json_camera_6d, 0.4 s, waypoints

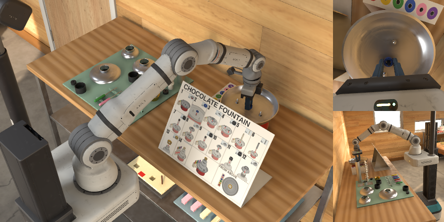R 336 -28 1874, 4 72 69, 40 -64 65, 26. Base. Camera 1384, -3 -73 -68
{"arm": {"position": [0.336, -0.028, 1.874], "rotation": [-0.916, -0.249, 0.316, 0.400, -0.644, 0.652], "gripper": 0.026}, "base": [0.000, 0.000, 0.000]}

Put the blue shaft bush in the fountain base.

{"arm": {"position": [0.336, -0.021, 1.880], "rotation": [-0.916, -0.249, 0.316, 0.400, -0.644, 0.652], "gripper": 0.023}, "base": [0.000, 0.000, 0.000]}
